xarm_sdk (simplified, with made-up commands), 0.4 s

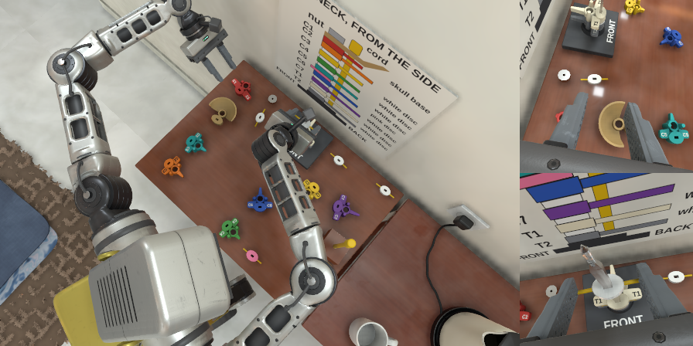R 548 175 191, 68 23 -69, 32 -95 0, 64. L 443 408 187, 19 -66 -73, -96 -27 0, 40. Base. Camera 263 -67 1117, 12 19 -97, 86 -52 0
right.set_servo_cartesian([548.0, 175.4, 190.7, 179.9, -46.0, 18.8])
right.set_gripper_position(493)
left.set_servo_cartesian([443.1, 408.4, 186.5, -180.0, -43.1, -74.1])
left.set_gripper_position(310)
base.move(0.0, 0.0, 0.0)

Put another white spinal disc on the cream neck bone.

right.set_servo_cartesian([546.7, 175.1, 110.7, 180.0, -45.9, 18.8])
right.set_gripper_position(395)
left.set_servo_cartesian([443.0, 408.4, 186.6, -180.0, -43.1, -74.1])
